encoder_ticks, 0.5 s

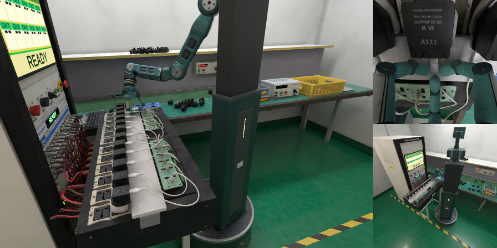R joints -42 22 76 41 -98 101, 334 329 135, -8 -5 -100, 63 -78 -1, 14, tips 0 -18 137, 14 8 136, -10 6 134. Torso joints 791. Base. Camera -684 745 540, 72 -56 -41, -62 -79 -2
1570,2301,2910,2519,933,3193,14,0,-18,137,14,8,136,-10,6,134,791,0,0,2048

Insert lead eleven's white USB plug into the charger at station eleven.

1570,2301,2905,2519,936,3191,15,0,-20,137,17,9,136,-9,5,132,791,0,0,2048
